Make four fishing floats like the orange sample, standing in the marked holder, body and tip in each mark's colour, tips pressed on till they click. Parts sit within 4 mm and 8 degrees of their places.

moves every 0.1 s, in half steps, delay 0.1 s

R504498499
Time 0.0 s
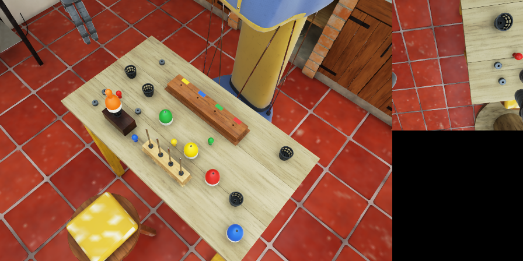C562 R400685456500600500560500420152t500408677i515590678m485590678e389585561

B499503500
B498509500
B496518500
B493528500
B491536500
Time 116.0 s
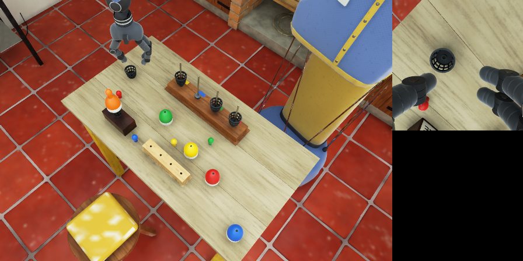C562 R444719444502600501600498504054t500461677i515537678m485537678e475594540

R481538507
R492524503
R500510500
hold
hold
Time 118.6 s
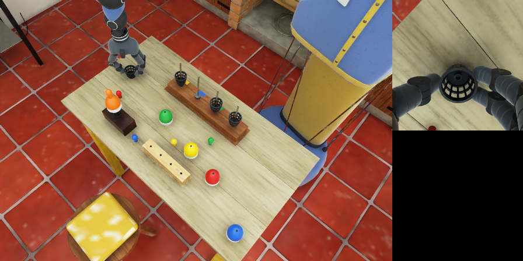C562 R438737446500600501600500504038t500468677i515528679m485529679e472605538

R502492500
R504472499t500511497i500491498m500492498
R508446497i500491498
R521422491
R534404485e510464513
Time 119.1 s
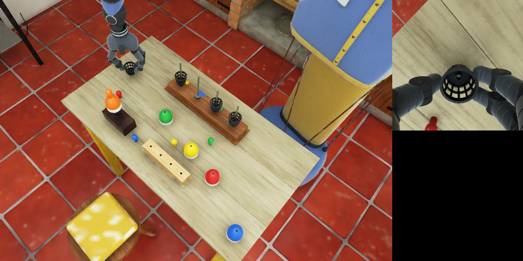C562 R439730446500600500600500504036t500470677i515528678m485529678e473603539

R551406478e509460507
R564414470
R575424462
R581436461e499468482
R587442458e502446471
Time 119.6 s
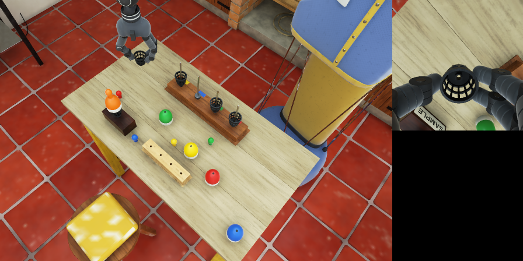C562 R455707438499600500600501504036t500470677i515528678m485529678e475593540

R593448458e501444465
R594454455e499460464
R594462455e496470462
R596466453e493476457
R600470452e492476451
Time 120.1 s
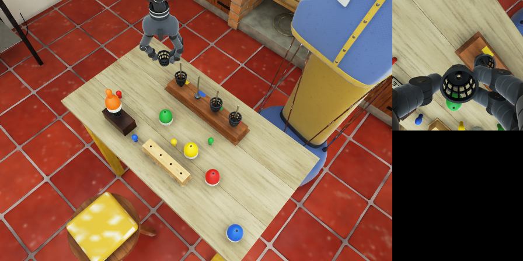C562 R479694426499600500600501504036t500470677i515528678m485529678e476580531

R600478452e499456441
R592484456e505446439
R581490461e502464447
R566500470e497486456
R543508479
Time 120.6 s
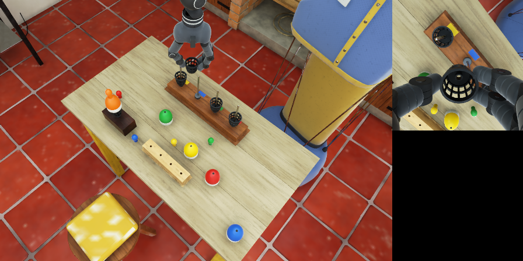C562 R503690414499600501600501504036t500470677i515528678m485529678e476568513

R524512488
R514508496
hold
hold
hold
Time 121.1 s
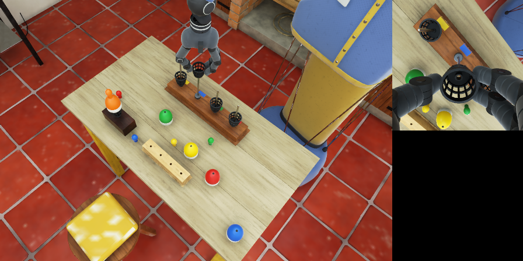C562 R507692413500600501600500504036t500470677i515528678m485529678e475568507

hold
R502502498
R502508498
R504510497
R504510497
R504512499
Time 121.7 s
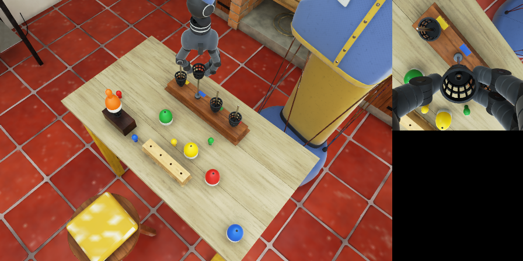C562 R507694412500600501600500504036t500470677i515528678m485529678e474569507

R504514499
R502526500
R502542500
R502560502e486538490
R504570501e484542486
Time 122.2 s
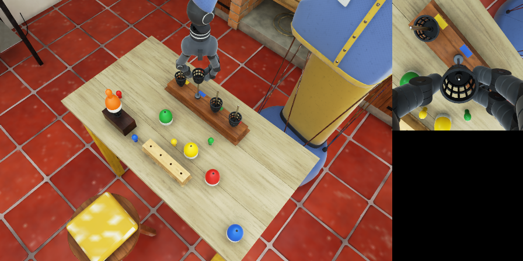C562 R507701412500600501600500504036t500470677i515528678m485529678e472574505

R504564499e484544488
R504556499e487540492
R504546499e489536496
R504536499e491532497
R502524500e494520503
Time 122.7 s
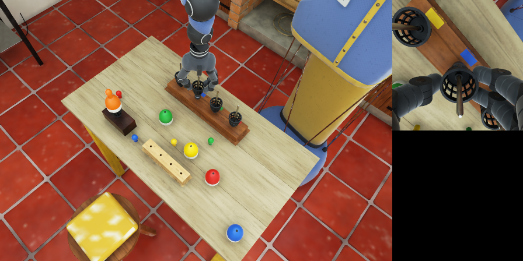C562 R507719412500600501600499504036t500470677i515528678m485529678e468584499

R502516500t500508498i500493498m500494498
Rt500503499i500498499m500498499
Rt500499500i500501500m500501500
Rt500498500i500502500m500502500
Rt500497500i500503500m500503500
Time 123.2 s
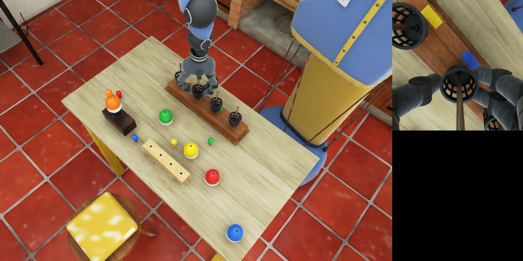C562 R507723412500600501600500504038t500469677i515529678m485530678e468587498

R502498500t500496500i500504500m500504500
Rt500495500i500506500m500505500
hold
hold
Ri500501500
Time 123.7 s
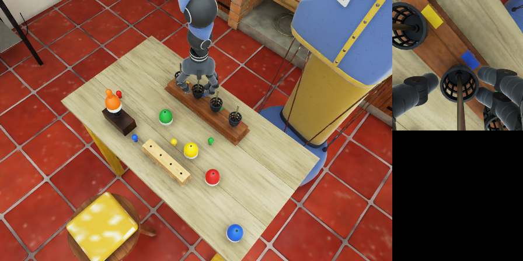C562 R507723412500600501600500504051t500463677i515536678m485536678e468587498

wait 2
R504476499
R502450500
R500424500e514458526
R497406496t500497500i500503500m500503500e519446530
R493398491e520444527
